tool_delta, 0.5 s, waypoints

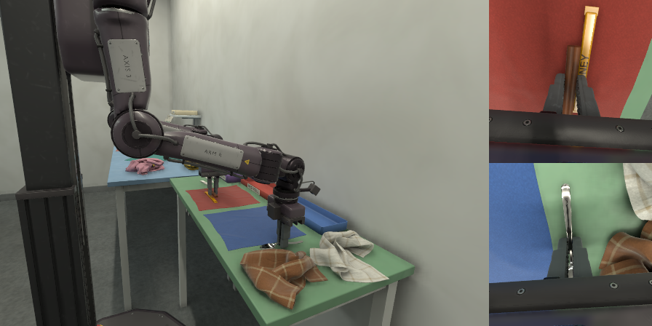R 116 350 627, 0 100 0, 43 0 -90, 5. L -122 343 1011, 0 100 0, -90 0 -44, 14. Base. Camera 365, 1 21 98, 100 -3 0

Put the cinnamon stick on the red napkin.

R500500490500500500499 L500500492500500500515 B500500500
